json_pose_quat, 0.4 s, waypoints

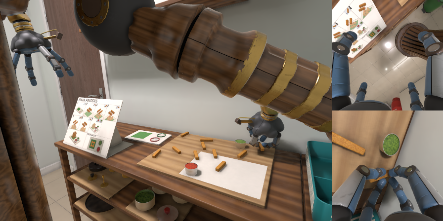R 659 -581 52, 53 3 -84, 63 -67 38, 17, tips 0 -19 178, 17 0 176, 0 17 176, -21 3 178. L 368 279 404, 9 -16 -98, -25 -96 13, 195, tips 0 110 179, 110 0 179, 0 -110 179, -110 0 179. Camera -201 -402 411, 93 29 -23, 28 -96 -6
{"right": {"position": [0.659, -0.581, 0.052], "rotation": [0.100, 0.877, 0.392, 0.260], "gripper": 0.017, "thumb": [0.000, -0.019, 0.178], "index": [0.017, 0.000, 0.176], "middle": [0.000, 0.017, 0.176], "ring": [-0.021, 0.003, 0.178]}, "left": {"position": [0.368, 0.279, 0.404], "rotation": [0.075, 0.988, -0.121, 0.057], "gripper": 0.195, "thumb": [0.000, 0.110, 0.179], "index": [0.110, 0.000, 0.179], "middle": [0.000, -0.110, 0.179], "ring": [-0.110, 0.000, 0.179]}}

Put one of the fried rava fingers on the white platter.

{"right": {"position": [0.668, -0.519, 0.089], "rotation": [0.086, 0.853, 0.442, 0.263], "gripper": 0.015, "thumb": [0.000, -0.017, 0.177], "index": [0.018, 0.000, 0.176], "middle": [0.000, 0.018, 0.176], "ring": [-0.017, -0.001, 0.175]}, "left": {"position": [0.367, 0.279, 0.405]}}
